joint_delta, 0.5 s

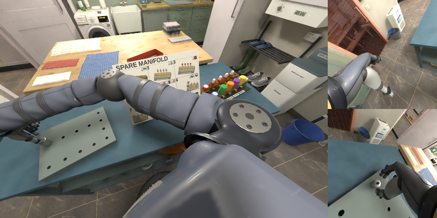R joints 87 -13 -93 57 56 -68 64, 606 192 92, 0 0 -100, 97 23 -1, 40, tips 15 19 124, 24 74 125, 7 75 126, -10 40 66, -22 40 59. L joints 58 134 -56 123 96 -53 30, 297 558 239, 0 0 -100, -88 -48 0, 96, tips 15 12 123, 21 -106 124, 4 -106 125, -13 -107 122, -28 -104 102. Torso joints 681. Base. Head -45 52. Camera 103 -53 525, 43 -43 -79, -71 -70 0

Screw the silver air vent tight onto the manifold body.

R471499487493476520510491t500505500i500496500m500495500r500500500l500500500 B500500500
